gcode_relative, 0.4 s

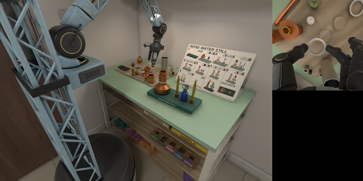R 723 -2 859, -10 14 -99, 77 64 2, 51, tips 0 -41 176, 30 95 176, 0 34 178, -30 99 175. Base. Camera -205 -707 1285, 60 61 -52, 68 -73 -5

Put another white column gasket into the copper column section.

G91 G1 X-49.9 Y-58.5 Z45.1 A0.0 B0.1 C0.0 S36.6
